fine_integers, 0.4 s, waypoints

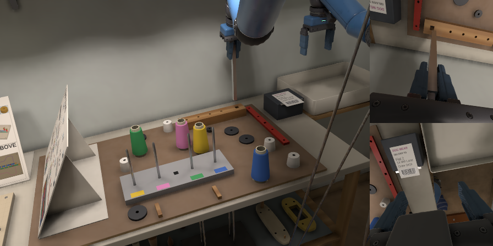R 577 -251 271, 0 0 -100, 0 -100 0, 94. L 693 30 272, 21 0 -98, 0 100 0, 17. Base. Camera -410 529 694, 84 -21 -51, -30 -95 -10
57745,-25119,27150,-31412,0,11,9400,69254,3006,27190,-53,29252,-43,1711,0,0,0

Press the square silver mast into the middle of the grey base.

57762,-25105,27144,-31417,0,4,9400,71644,17856,27458,-68,29267,-37,0,-13,14,3
